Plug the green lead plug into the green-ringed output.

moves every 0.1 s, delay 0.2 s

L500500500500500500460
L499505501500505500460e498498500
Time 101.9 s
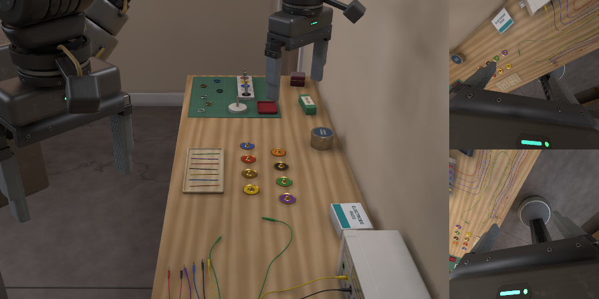C530 R462574359500600500430500429110e392504354 L531582447500600500430500429110e485510490

L499512503500513500460e496498502
L498523505500524500460e500503507
L498532507500534500460e507512512
L497541509500542501460e514520517
L498547510500548501465
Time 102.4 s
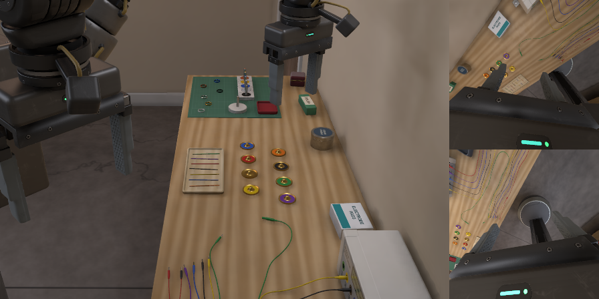C530 R462574359500600500430500429110e392504354 L531588448500600500415500447064e484510491

L497551511500552501500
L497551510499553501500
L496550509499553501500
L497551509499553500500
L497551509499553500500
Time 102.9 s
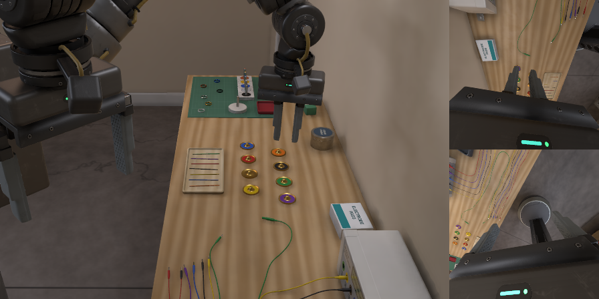C530 R462575359500600500430500429110e392504354 L530612453498600500404498528022e492521498

L498551508499553501500
L497551507499553501500
L498550506499553500500
L498549505499551500500
L498545504499547501500
